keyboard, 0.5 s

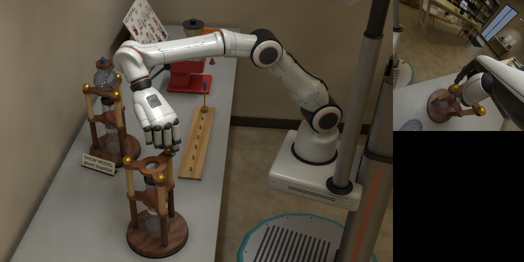R -97 916 1171, 4 100 -2, 55 -4 -84, 14, tips 16 42 177, 28 91 179, 10 63 99, -14 59 88, -30 57 79. Base. Camera 1244, 0 59 81, 100 1 0

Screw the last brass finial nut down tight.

> x14 thumb 1 17 -1 index 1 -17 -3
